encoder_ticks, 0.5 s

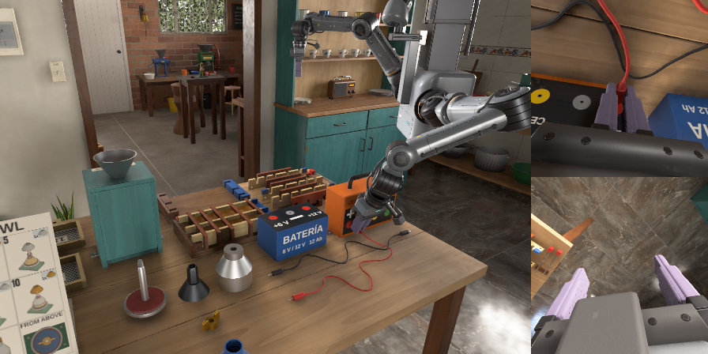R joints 145 1 140 66 80 69 -135, 540 -377 415, 0 0 -100, 0 -100 0, 94. L joints 41 111 -67 116 -44 19 50, 314 507 54, 24 -31 -92, 81 59 1, 12. Torso joints 452. Base. Camera 507 1533 638, 9 -92 -38, -99 -11 1
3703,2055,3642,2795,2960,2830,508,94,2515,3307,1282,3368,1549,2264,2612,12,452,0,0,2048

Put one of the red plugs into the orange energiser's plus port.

3703,2061,3647,2786,2959,2837,511,94,2520,3275,1299,3386,1551,2238,2642,0,452,0,0,2048
